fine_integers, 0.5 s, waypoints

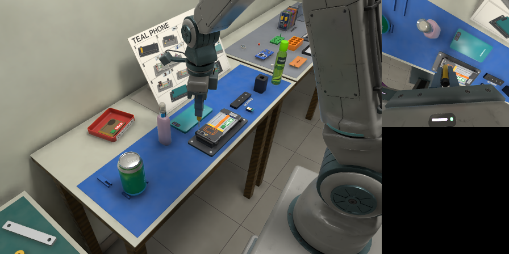R 450 -115 855, -1 1 -100, 42 -91 -1, 14. Base. Camera 120 431 1359, 41 -62 -67, -84 -55 0
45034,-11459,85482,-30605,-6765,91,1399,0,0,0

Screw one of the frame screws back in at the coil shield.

44957,-11362,85526,-21241,-23080,-39,0,8,-5,0
